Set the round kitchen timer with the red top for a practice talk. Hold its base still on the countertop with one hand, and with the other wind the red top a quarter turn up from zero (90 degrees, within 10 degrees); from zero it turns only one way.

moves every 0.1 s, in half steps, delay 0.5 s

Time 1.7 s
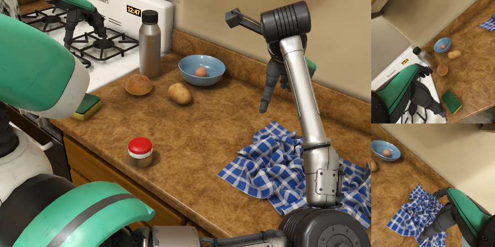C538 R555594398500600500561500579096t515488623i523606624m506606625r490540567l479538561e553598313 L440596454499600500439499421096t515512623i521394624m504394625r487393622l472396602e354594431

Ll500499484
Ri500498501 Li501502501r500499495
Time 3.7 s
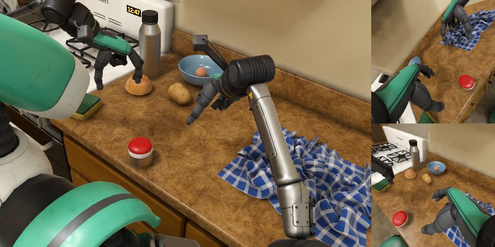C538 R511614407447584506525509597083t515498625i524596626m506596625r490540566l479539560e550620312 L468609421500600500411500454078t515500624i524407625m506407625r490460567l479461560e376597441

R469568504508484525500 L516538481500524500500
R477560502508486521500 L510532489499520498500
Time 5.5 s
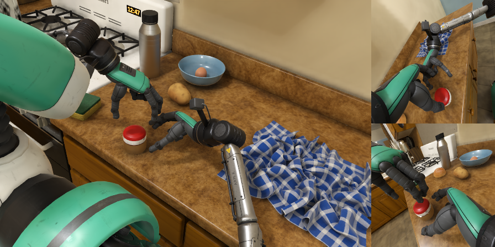C538 R488642419417556496495500600084t515497625i524596626m506597625r490540566l479539560e537643318 L475625419500600500400500494078t515500624i524407625m506407625r490460566l479461560e374605440

R496508500t500502500i500499500m500497500 L500506500
R488518499t500504500i500497500m500495500 L500512500
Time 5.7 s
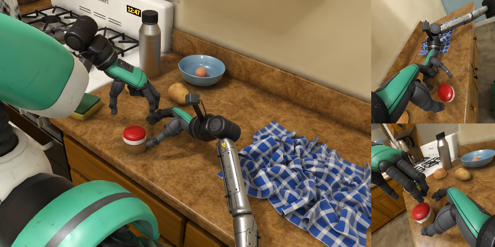C538 R487642422417556496496500600084t515497625i524596626m506597625r490540566l479539560e537643319 L474626421500600500400500494078t515500624i524407625m506407625r490460566l479461560e373605440

R481528498t500504500m500495500 L502518499502500499500
R474532497t500504500i500497500m500495500 L502520499
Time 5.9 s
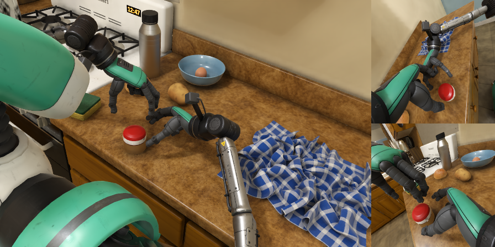C538 R487642421417556497496500600084t515497625i524596626m506597625r490540566l479539560e537643319 L474625421500600500400500494078t515500624i524407625m506407625r490460566l479461560e373605440

R471530496t500504500i500497500m500495500 L500524500
R472526498t500504500m500495500 L500524500
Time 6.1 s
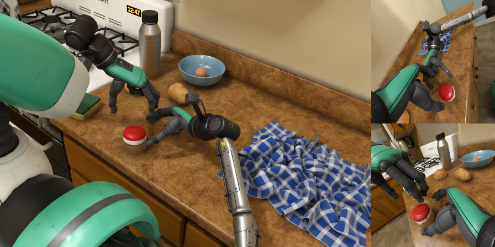C538 R487642421417556497496500600084t515498625i524596626m506597625r490540566l479539560e537643319 L474625421500600500400500494078t515500624i524407625m506407625r490460566l479461560e373605440

R479516499t500504500i500497500m500495500 L500524500
R488508499t500504500i500497500m500495500 L500524500
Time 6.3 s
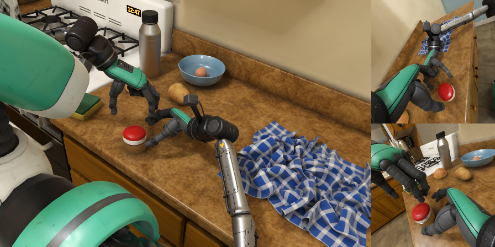C538 R486645421417556497496500600078t515500625i524594626m506593625r490540566l479539560e536645319 L474627421500600500400500494078t515500624i524407625m506407625r490460566l479461560e372606440

R495504498t500504500m500495500 L501522502
Rt500503500i500497500m500495500 L503518501
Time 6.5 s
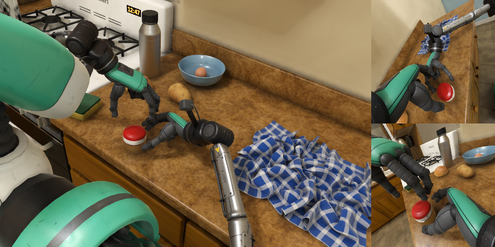C538 R483648421417556497496500600074t515503625i524592626m506590625r490540566l479539560e535646318 L475630421500600500400500494078t515500624i524407625m506407625r490460566l479461560e372607439

Rt500503500m500495500 L500512500
Rt500504500i500497500m501500500 L500506500
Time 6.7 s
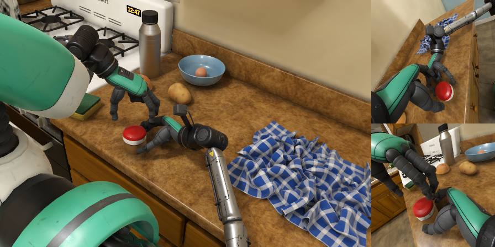C538 R481651421417556497496500600070t515504625i524591626m506588625r490540566l479539560e534647318 L475632421500600501400500494078t515500624i524407625m506407625r490460566l479461560e371607439

Rt500499500i500497500 L500502500
Ri500497500m500501500
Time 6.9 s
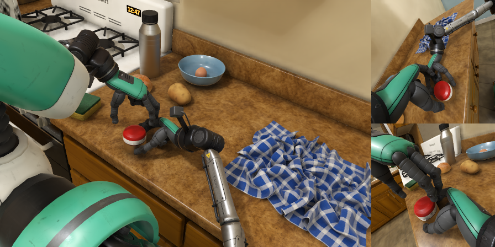C538 R479652421417556497496500600065t515507625i524589626m506585625r490540566l479539560e534647318 L475635421500600500400500494078t515500624i524407625m506407625r490460566l479461560e371608439

Ri500497500
Ri500496500
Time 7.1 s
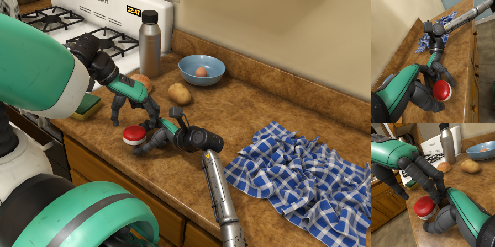C538 R479652421417556497496500600061t515509625i524587626m506582625r490540566l479539560e534648318 L475637421500600500400500494078t515500624i524407625m506407625r490460566l479461560e370609439

Lt500497500i500504500m500503500
R500500500t500508499m500496499 L499506498t500495500i500506500m500505500
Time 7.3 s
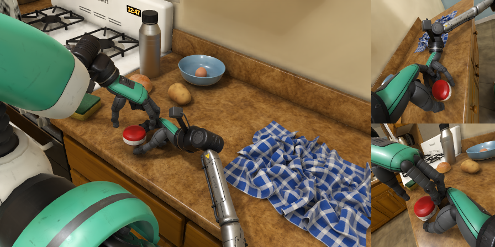C538 R479652421417556497496500600060t515509625i524586626m506581626r490540566l479539560e534648318 L475637421500600501400500494078t515500624i524407625m506407625r490460566l479461560e370609439

Rt501524497i499491499m500489498r500500498l500501498 L499514498i500506500
Rt502538492i499483497m500482495r500500497l501500497 L499522498t500495500i500506500m500505500
R500502500t503539491i498480497m499481495l501501497 L497526499t500496500i500506500m501505500
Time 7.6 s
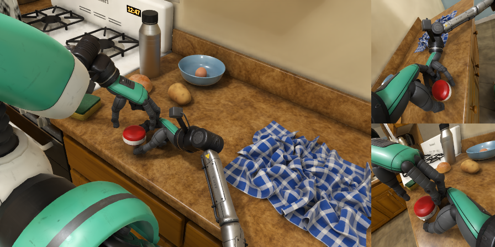C538 R479652421417556497496500600060t515508625i524582626m506582625r490540566l479539560e534647318 L475638421500600501400500494078t515500624i524407625m506407625r490460566l479461560e370609439

Rt503541489i498478496m499478494r500500497l501501497 L497520499498500501500t500496500i500506500m501505500
Ri498477496r500500497 L499512498t500496500i500505500m500505500
R500502500t503541489i498478496m500479494r500500497l500500498 L502506499t500496500i500500501m500505500
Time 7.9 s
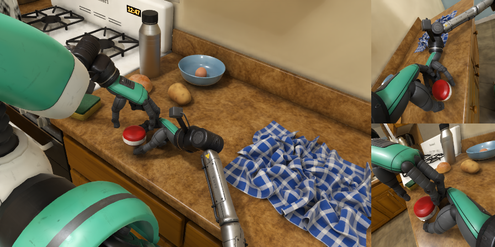C538 R479652421417556497496500600057t515510624i524582626m506581625r490540566l479539559e534648318 L475639421500600501400500494070t515496624i524412625m506410625r490460566l479461560e370610438

Rr500500497l500500498 Lt500496500m500501500
Lt500493500i500504500m500503500l500500499
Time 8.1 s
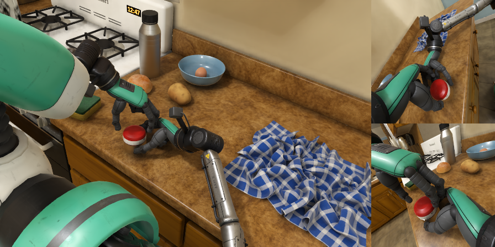C538 R479652421417556497496500600054t515512624i524582626m506580625r490540564l479539557e534648318 L475641421500600501400500494065t515494624i524415625m506413625r490460566l479461560e369611438

Rr500501497l500501498 Lt501477497i499513498m500510498r500500498l500500497
L500502500t503463492i498520497m499518496r500500497
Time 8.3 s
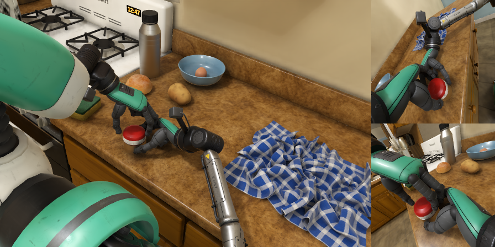C538 R479652421417556497496500600054t515512624i524581626m506579625r490540562l479540556e534648318 L474643421500600500400500494060t515492624i524418625m507416625r490460566l479461560e369611438

L500504500t503460490i498521496m499519495r500500497l501500497
Rr499501499l500501499 Lt503459489i498523496m499521495r500500497l501499498
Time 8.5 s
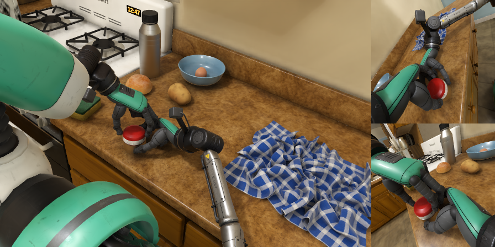C538 R479652421417556497496500600054t515512625i524581626m506579625r490540560l479540554e534648318 L475644421500600500400500494058t515491624i524418626m506418625r490460566l479461560e369611438

L498506501r500500497l501499498
Lr500500497l500500498
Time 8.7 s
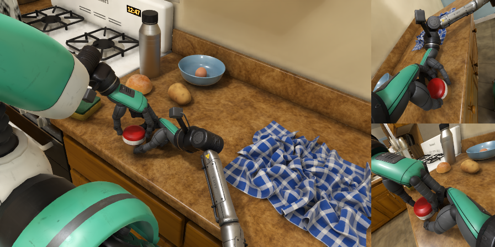C538 R479652421417556497496500600054t515512625i524581626m506579625r491540559l479540553e534648318 L475644421500600500400500494057t515490624i524418626m506418625r490460566l479461559e369611438

Rr500502499 Lr500500497l500500498
hold
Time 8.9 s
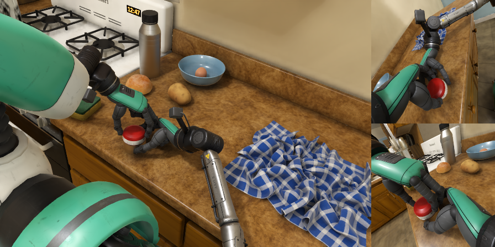C538 R479652421417556497496500600054t515512625i524581626m506579625r491541557l479541552e534648318 L475644421500600500400500494054t515488624i524419625m506419625r490460563l479461557e369611438

Lm500521494r500499497l500499498
L501506502500502500500
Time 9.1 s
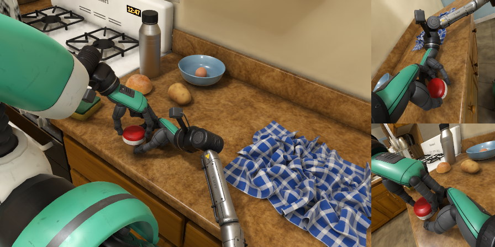C538 R479652421417556497496500600054t515512625i524581626m506579625r490542557l478542551e534648318 L475644421500600500400500494054t515488624i524419625m506419625r490460561l479460556e369611438

L501506502500510500500
L501506502500522500500r499499499l500499498
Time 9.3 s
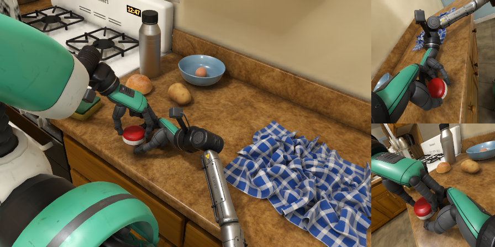C538 R479652421417556497496500600054t515512625i524581626m506579625r490543556l478542551e534648318 L474644421500600500400500494054t515488624i524419626m506419625r490460559l479460554e369611438

L500508500500540500500
L498508501500558500500
L498508501500568500500m500520495r500498499
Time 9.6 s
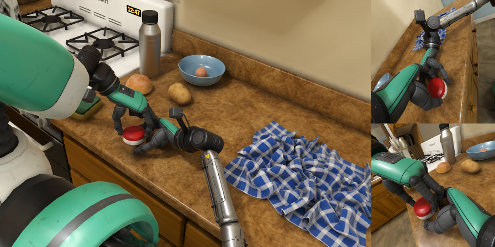C538 R479652421417556497496500600054t515512625i524581626m506579625r490543556l478542551e534648318 L475644421500600500400500494054t515488624i524419626m506419625r490459558l479459553e369611438

L501508502500570500500e530506508
L501508502500570500500
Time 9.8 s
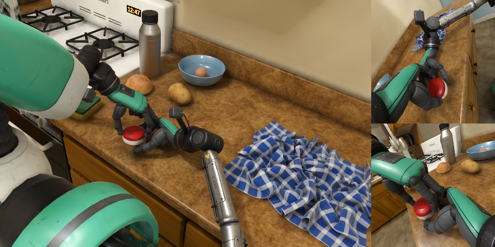C538 R479652421417556497496500600054t515512625i524581626m506579625r490543556l478542551e534648318 L475643421500600500400500499053t516488625i524419626m506419625r490459557l478459552e369612438

R500502500498500501500 L498508501500570500500
L498508501498570501500
